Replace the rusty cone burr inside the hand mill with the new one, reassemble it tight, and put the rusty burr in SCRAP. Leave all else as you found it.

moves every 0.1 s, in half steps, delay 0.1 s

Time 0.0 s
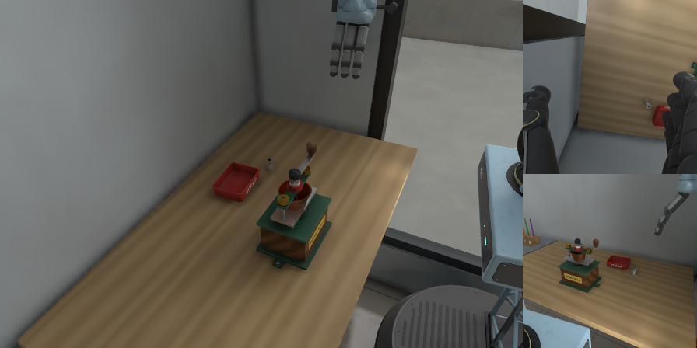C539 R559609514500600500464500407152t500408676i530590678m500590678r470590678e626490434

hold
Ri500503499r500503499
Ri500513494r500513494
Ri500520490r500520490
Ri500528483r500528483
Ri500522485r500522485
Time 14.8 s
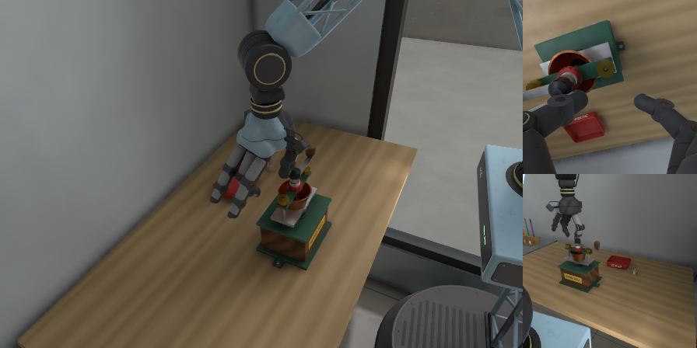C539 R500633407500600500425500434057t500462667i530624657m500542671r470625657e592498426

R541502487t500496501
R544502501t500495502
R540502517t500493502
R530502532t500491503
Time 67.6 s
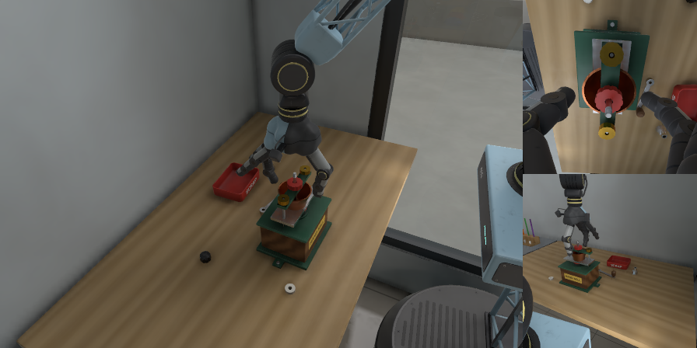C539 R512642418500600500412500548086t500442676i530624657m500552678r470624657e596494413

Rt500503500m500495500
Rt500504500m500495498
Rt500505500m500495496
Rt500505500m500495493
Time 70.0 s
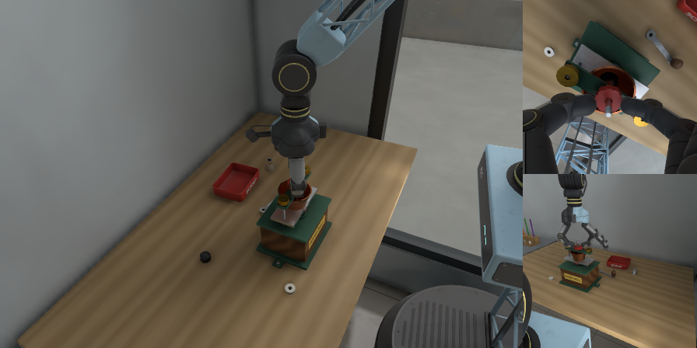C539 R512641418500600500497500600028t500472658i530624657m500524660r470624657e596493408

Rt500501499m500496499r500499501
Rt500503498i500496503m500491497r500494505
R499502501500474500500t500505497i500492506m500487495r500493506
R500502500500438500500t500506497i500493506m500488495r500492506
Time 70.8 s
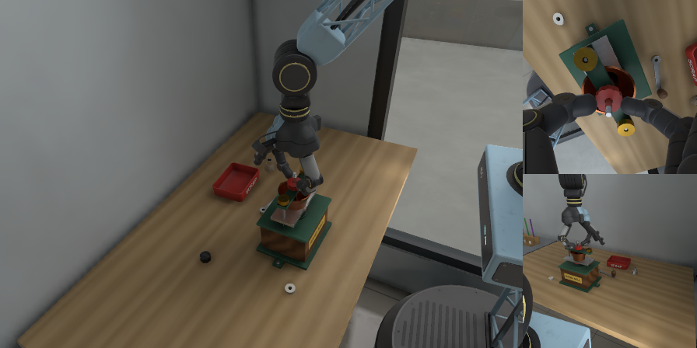C539 R512641418500600500434500575028t500472658i530611668m500523660r470611668e596493412

R499502499500404500500i500492505r500492505
R499502499500404500500i500493504r500492505
R500502497500404500500i500493504r500492504
R501502499500404500500i500494503r500493503
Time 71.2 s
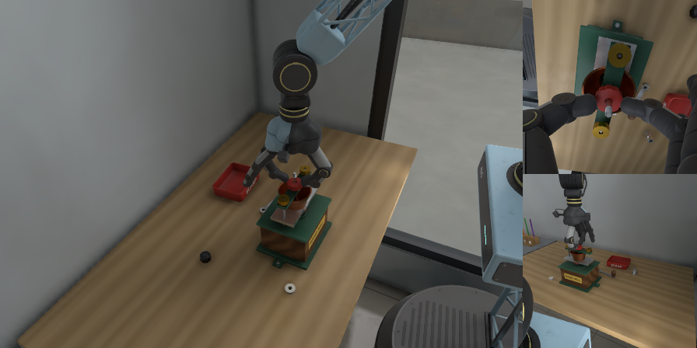C539 R512641417500600500402500518028t500472658i530603673m500523660r470601674e597494416

R501502499500404500500r500494503
R501502499500402500500i500497501
R501500499500416500500i500497501
R501498499500450500500i500496501
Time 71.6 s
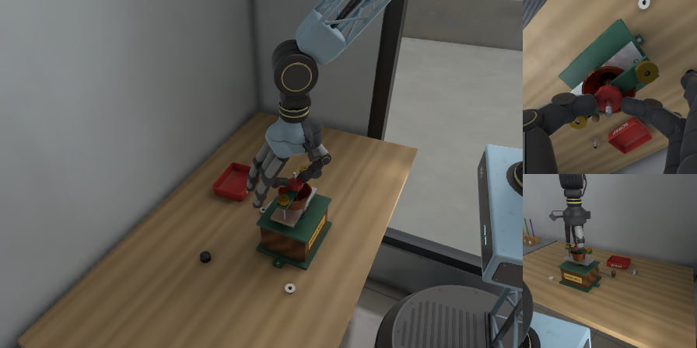C539 R512641417500600500411500455028t500472658i530597675m500523660r470595676e597494420

R500496500
hold
hold
hold
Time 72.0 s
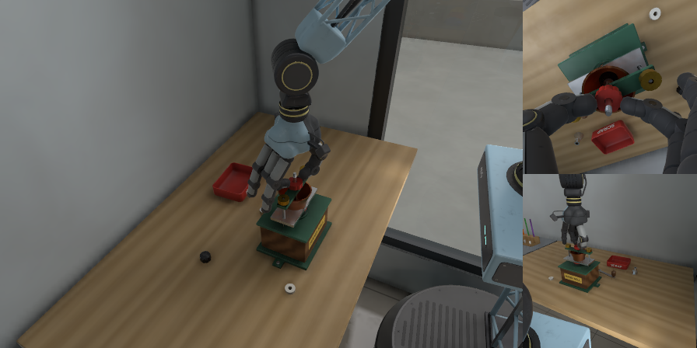C539 R512641417500600500415500448028t500472659i530594676m500523660r470595676e597494421

R500498500
R500496500m500489496
R500490500t500506497m500490496
R500486500
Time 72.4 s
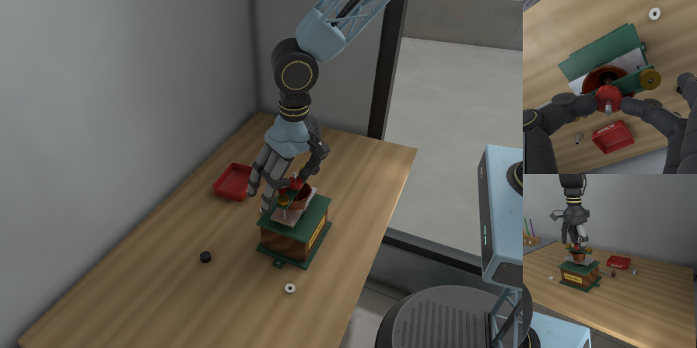C539 R512640417500600500415500448028t500472659i530594676m500523661r470595676e598494420

R500480500
R500474500m500491496
R500462500
R501454501
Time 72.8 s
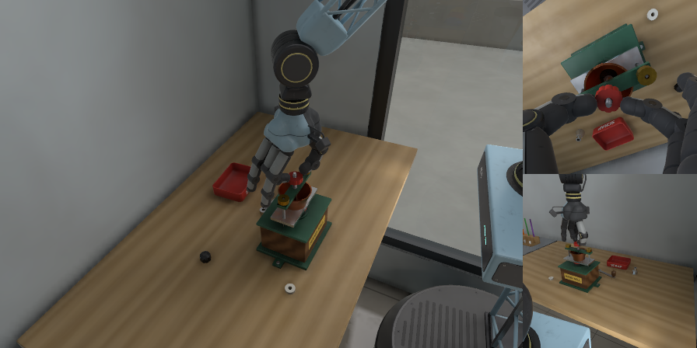C539 R512635417500600500415500448028t500472658i530594676m500523661r470595676e601493419

R507452510500504500500
R517462520500510500500
R533488538501520501500
R547514555500528503500
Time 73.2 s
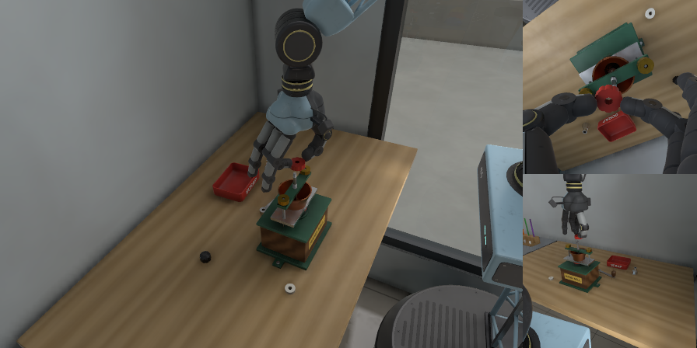C539 R515628421499600500411499454028t500472658i530594676m500523661r470595676e608490416

R557532567500534503500
R563536573499536504500
R563544573500538503500
R562550571500538503500
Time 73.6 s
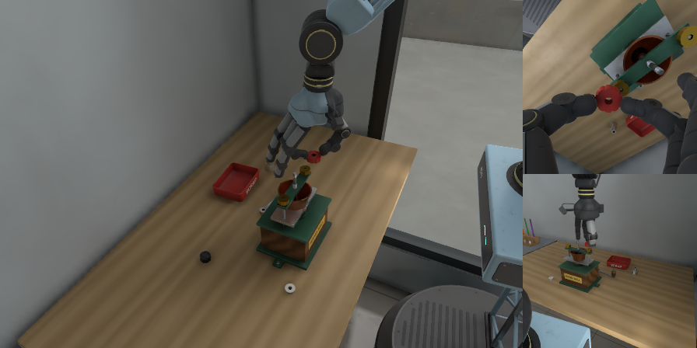C539 R527635435496600500403496477028t500472658i530594676m500523661r470595676e613489417

R559560569500536503500
R556568563499532504500
R550578557500528503500
R543586550500524503500
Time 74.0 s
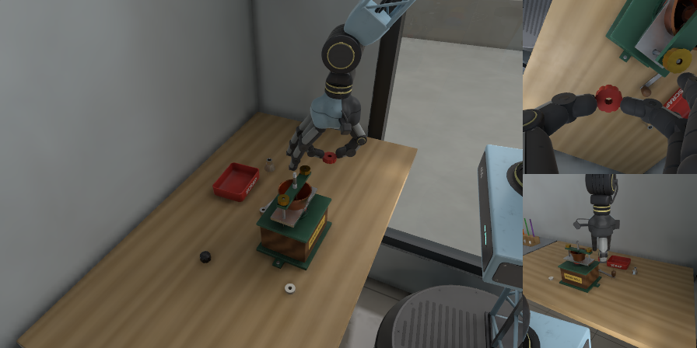C539 R538649448494600500400494500028t500472658i530594676m500523661r470595676e611490423

R534592542500522503500
R530598532500518503500
R520604522501512501500
R513604515501508501500
